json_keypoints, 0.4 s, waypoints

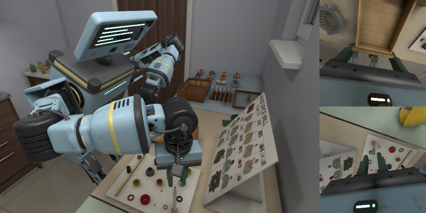R 600 -325 161, 0 0 -100, -86 -51 1, 25. L 326 -4 48, -12 0 -99, 5 -100 -1, 97. Base. Camera 704 -645 577, -37 80 -48, 91 41 -3
{"right": {"points": [600.1, -324.6, 281.2, 619.0, -313.5, 161.1, 580.0, -336.6, 161.3]}, "left": {"points": [340.6, -4.6, 167.1, 328.7, -62.8, 47.4, 322.7, 54.6, 48.6]}, "base": [0.0, 0.0, 0.000]}

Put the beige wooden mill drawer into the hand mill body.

{"right": {"points": [600.1, -324.9, 281.1, 619.0, -313.7, 161.0, 580.0, -336.7, 161.2]}, "left": {"points": [353.1, 1.8, 154.7, 349.7, -51.2, 34.5, 349.4, 55.8, 35.0]}}
